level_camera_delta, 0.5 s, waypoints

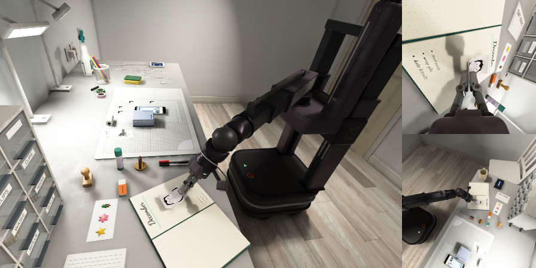R 0 494 409, -54 76 -36, -63 -65 -43, 1. Camera 527, 6 57 82, 99 -11 0

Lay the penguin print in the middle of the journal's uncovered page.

R500501500500500499521
